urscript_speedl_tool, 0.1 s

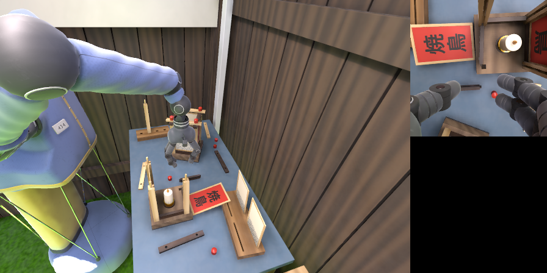R -70 625 659, 2 100 -6, -98 0 -20, 50, tips 0 -37 177, 15 35 178, -15 36 178. Base. Camera 1626, 3 60 80, 100 -5 0

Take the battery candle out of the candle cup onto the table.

speedl(in_tool([0.032, 0.040, -0.051, 0.10, 0.00, -0.72]), a=5)
rq_move(171)
set_thumb([0.000, 0.000, 0.000])
set_index([0.000, 0.000, 0.000])
set_middle([0.000, 0.000, 0.000])
set_base([0.000, 0.000, 0.00])
